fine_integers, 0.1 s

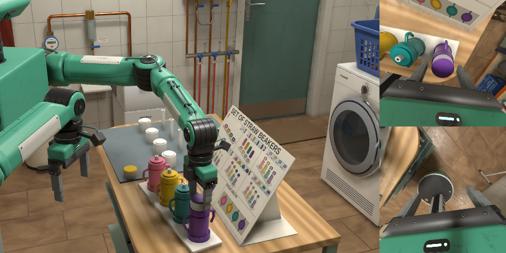R 362 -269 269, 0 0 -100, -21 -98 0, 110. L 663 -104 141, 1 0 -100, 56 -83 0, 69. Base. Camera 737 -1224 873, -8 91 -41, 99 10 2
36188,-26914,26931,31217,-3252,12,11000,66346,-10387,14134,30031,9207,106,6947,0,0,0

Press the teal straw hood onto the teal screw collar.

36188,-26921,26926,31207,-3252,19,11000,66238,-9759,16725,30008,9210,90,6947,1,-2,0
